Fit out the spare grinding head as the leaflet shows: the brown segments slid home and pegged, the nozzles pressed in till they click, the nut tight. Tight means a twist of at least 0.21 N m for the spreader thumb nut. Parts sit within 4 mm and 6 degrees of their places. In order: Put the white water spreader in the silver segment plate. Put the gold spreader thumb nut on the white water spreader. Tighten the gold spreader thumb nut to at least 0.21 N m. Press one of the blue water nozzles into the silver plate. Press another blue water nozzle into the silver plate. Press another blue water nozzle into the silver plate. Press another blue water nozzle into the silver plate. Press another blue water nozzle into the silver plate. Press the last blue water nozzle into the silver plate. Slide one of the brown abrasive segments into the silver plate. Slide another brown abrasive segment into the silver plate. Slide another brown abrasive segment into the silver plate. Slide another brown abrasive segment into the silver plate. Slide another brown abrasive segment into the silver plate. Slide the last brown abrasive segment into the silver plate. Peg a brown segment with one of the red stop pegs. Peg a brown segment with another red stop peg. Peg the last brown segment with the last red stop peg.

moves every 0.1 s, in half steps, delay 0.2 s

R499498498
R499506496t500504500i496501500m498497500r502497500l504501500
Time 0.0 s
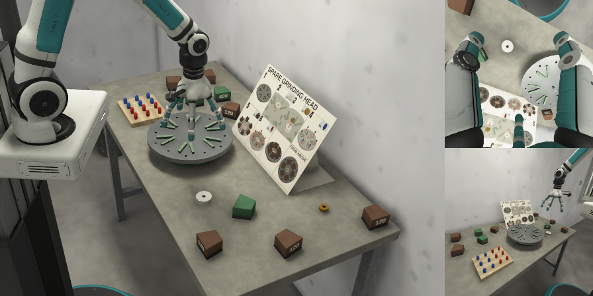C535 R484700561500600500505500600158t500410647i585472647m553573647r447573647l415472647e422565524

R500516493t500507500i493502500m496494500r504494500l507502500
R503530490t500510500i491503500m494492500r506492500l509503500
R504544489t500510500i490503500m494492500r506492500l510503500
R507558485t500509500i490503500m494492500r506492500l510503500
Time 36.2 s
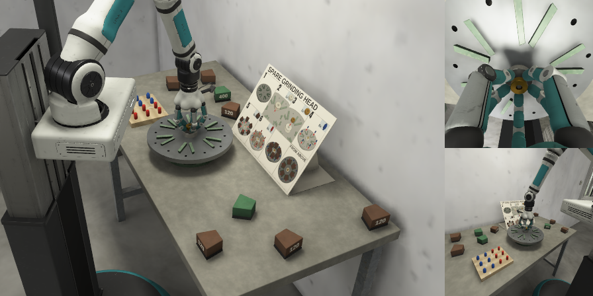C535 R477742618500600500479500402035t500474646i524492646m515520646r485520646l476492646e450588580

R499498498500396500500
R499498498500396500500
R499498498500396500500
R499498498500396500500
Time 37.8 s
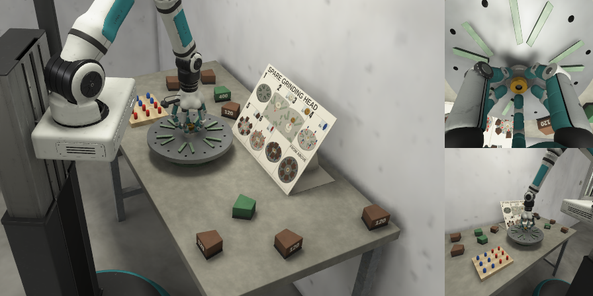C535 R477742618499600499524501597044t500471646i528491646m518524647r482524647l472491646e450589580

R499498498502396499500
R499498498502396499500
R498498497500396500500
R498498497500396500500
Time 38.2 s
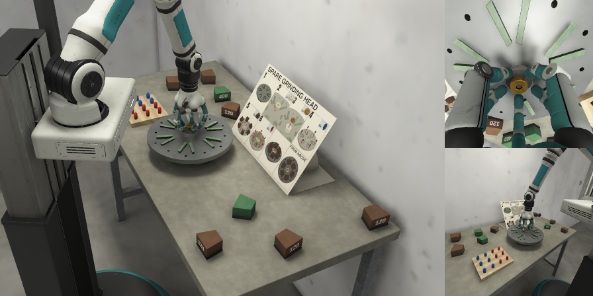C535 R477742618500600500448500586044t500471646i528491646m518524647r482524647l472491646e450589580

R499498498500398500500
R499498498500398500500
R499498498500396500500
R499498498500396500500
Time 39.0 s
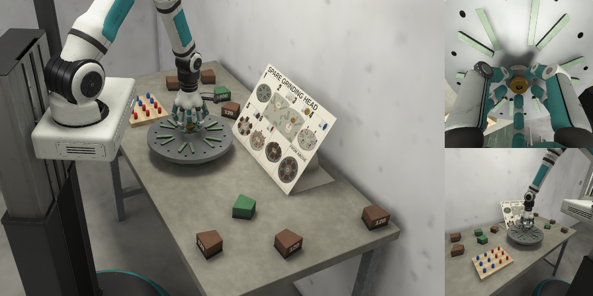C535 R477742618500600500414500450044t500471646i528491646m518524647r482524647l472491646e450588580

hold
hold
Rt500502500i497501500m497496499r502497500l503501500
Rt500506500i494502500m495494499r504494500l506502500
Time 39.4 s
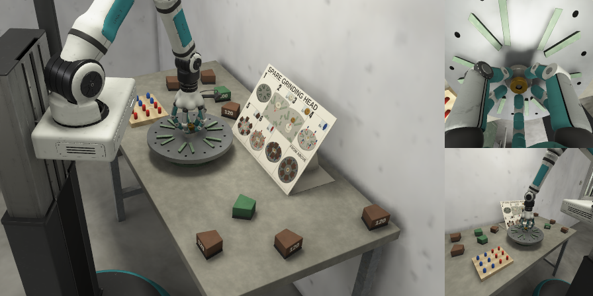C535 R477742618500600500424500435044t500471646i528491646m518524647r482524647l472491646e450588580

Rt500509501i491503500m494491500r506492500l509503500
Rt500511501i490503500m494491500r507491500l511503500
Rt500502500i496501499m498497499r503497499l504501499
Rt500504497i492503496m495494496r505493496l507502496
Rt500507494i488504492m492490492r508489492l511504493
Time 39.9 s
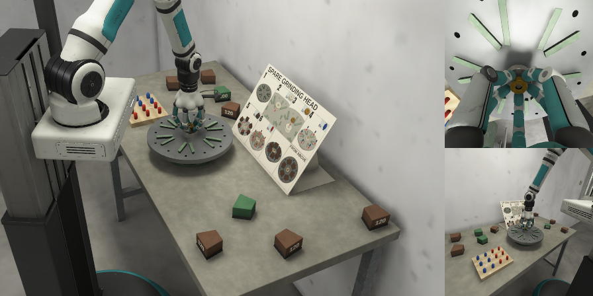C535 R477742618500600500424500435027t500478647i520493647m513517647r487517647l479493647e450588580

Rt500506497i492503496m495493496r505493496l507503496
R499498498500524500500t500505498
R499496498500566500500m496494497
R499498498500596500500r505494496l507502497
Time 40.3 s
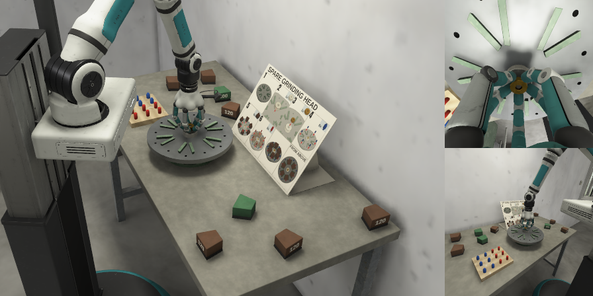C535 R477742618500600500424500435025t500479646i519494646m512516646r488516646l481494646e450588580

R499498498502604499500t500505497i492503496m494494496r505493496
R499498498500606500500t500506497i490504495m493493495r506491495l509502496
R499498498500606500500t500507496i489504494m492492494r507490494l511502495
R499498498500606500500
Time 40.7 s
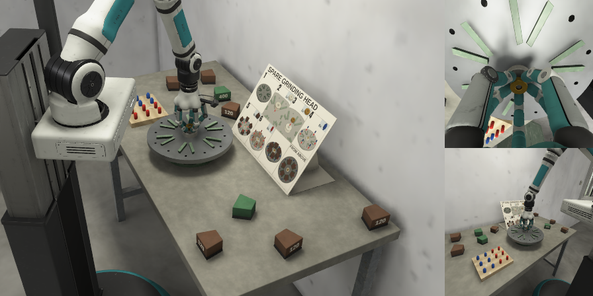C535 R477742618500600500400500491025t500479646i519493646m513516646r488517646l480494646e450588580

R499498498500606500500
R499496498500606500500
R499496498500606500500
R499498498500606500500
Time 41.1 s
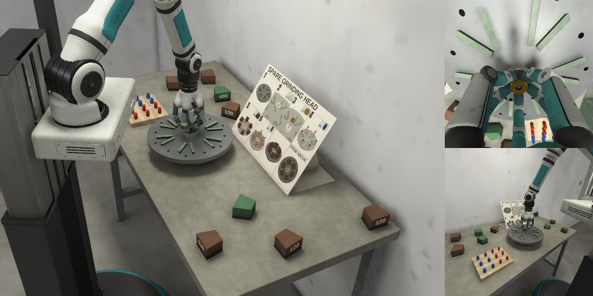C535 R477742618500600500424500565025t500479646i519493646m512516646r488516646l481494646e450589580

R499498498500606500500
R499496498500606500500
R499496498500606500500
R499498498500606500500
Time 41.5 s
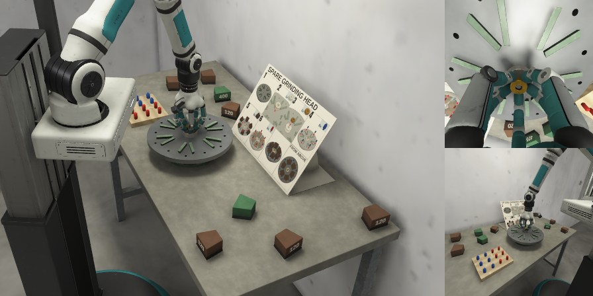C535 R477742618500600500503500600025t500479646i519493646m512516646r488516646l481494646e450589580

R499498498500606500500
R499496498500606500500
R499496498500606500500
R498498497500606500500
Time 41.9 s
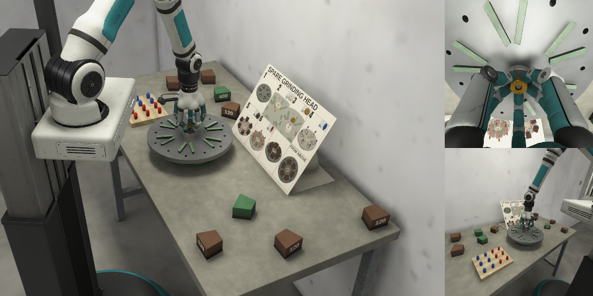C535 R477742618500600500566500575025t500479646i519493646m512516646r488516646l481494646e450589580

R498498497500606500500
R499496498500604500500
R499496498502604499500
R499498498502606499500
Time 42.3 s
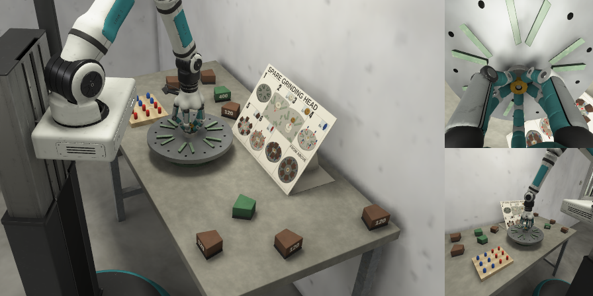C535 R477742618500600500600501505025t500479646i519494646m512516646r488516646l481494646e450589580

R499498498500606500500
R499496498500606500500
R497496500500606500500
R497498500500606500500
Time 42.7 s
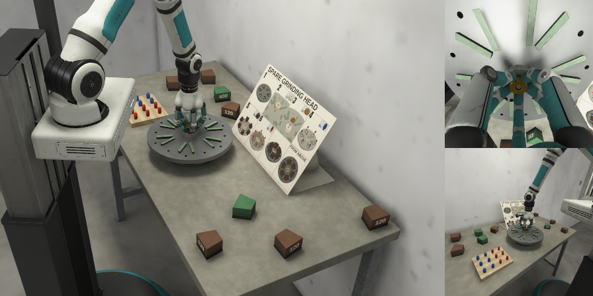C535 R477742618500600500574500433025t500479646i519493646m512516646r488516646l481494646e450589580

R499498498502606499500
R499496498502606499500
R499496498500596500500
R499498498500558500500
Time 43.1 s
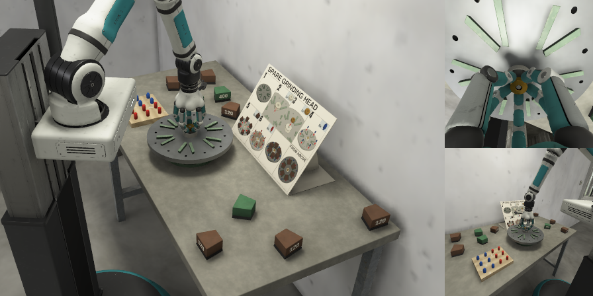C535 R477743618500600500504500400025t500479646i519494646m512516646r488516646l481494646e450589580

hold
hold
Rt500503499i493503497m495496498r505494496l507500497
Rt500502500i497501499m498498499r502497499l503500499
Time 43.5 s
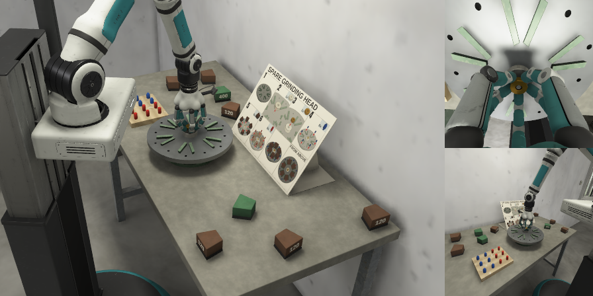C535 R477743618500600500460500409025t500479646i519494646m512516646r488516646l481494646e450589580

Rt500500499i499500500m500499500r500499500l500501500
Rt500500499i500500499m500500499r500501500l499500500
R499498498500498500500t500499499i501500499m500500499
Rt500499500m500501499r500501499l499499499
R499498498500492500500t500498500i501499500m501501500r499501500l499499500
R499498498500456500500t500495500i505498500m504505500r496505499l494498500
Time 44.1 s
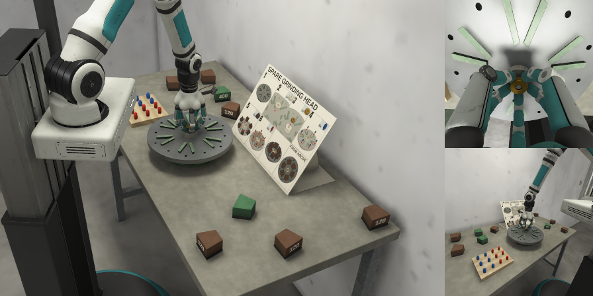C535 R477742618500600500461500408028t500478645i521493646m513518646r487518647l479493646e450589580

R499498498500416500500t500495501i506498501m504505501r495506500
R498498497500398500500t500496501r497505500l495498500
R498498497500396500500t500497501i504499501
R499498498500396500500m501502500
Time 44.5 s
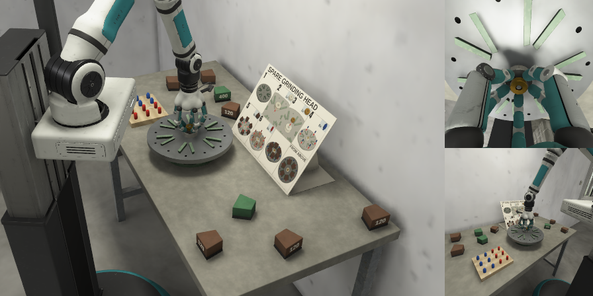C535 R477742618500600500492500400037t500473646i524492646m516521646r484521646l475492646e450589580

R499498498500396500500l499500500
R499498498500396500500m500501500
R499498498500396500500
R499498498500398500500
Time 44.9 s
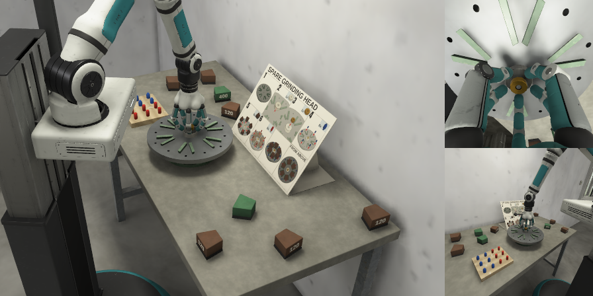C535 R477742618500600500564500424043t500471647i528491647m517524647r483524646l473491646e450589580

R499498498501398502500
R499498498501396502500
R499498498500396500500
R498498497500396500500
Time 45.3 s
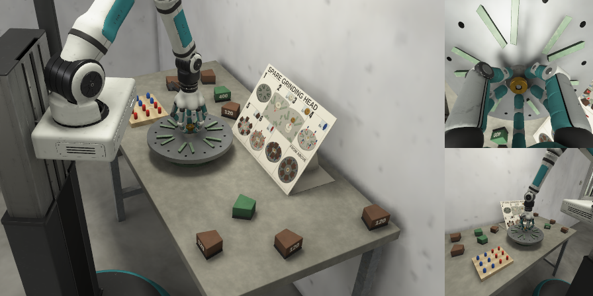C535 R477742618499600500600500490043t500470647i528491647m517524647r483524646l472491646e450589580

R499498498500396500500
R499498498502396499500
R499498498502396499500
R499498498500396500500
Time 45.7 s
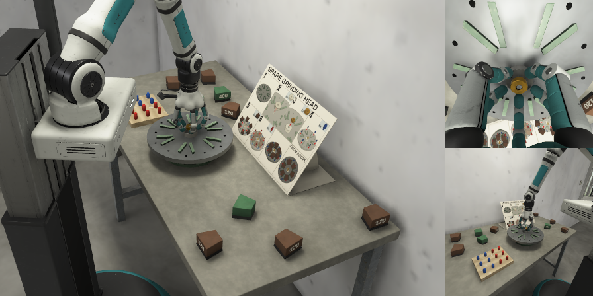C535 R477742618500600500571501571043t500470647i528491647m517524647r483524646l472491646e450589580

R499498498500396500500
R499498498500396500500
R498498497500396500500
R498498497500396500500
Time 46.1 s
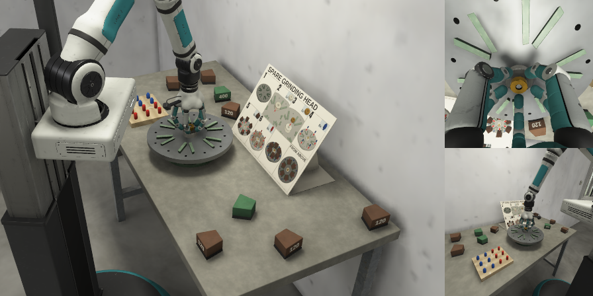C535 R477742618500600500510500599043t500470647i528491647m517524647r483524646l472491646e450589580

R499498498500396500500
R499498498500396500500
R499500498502398499500
R499498498502398499500
